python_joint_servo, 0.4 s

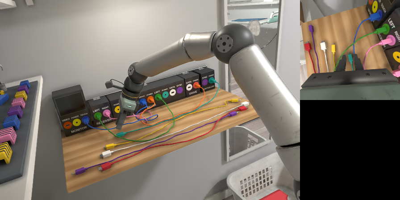R joints 17 36 26 80 13 50 -63, 687 91 54, 26 43 -86, 85 -52 0, 24. Torso joints 460. Base. Camera -17 473 482, 72 -57 -40, -66 -73 -15
arm.servo_j([0.303, 0.630, 0.459, 1.389, 0.220, 0.881, -1.104])
arm.gripper.move(0.024)
torso.move(0.460)
base.move(0.000, 0.000, 0.000)

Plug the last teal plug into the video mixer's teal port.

arm.servo_j([0.301, 0.635, 0.461, 1.387, 0.218, 0.881, -1.110])
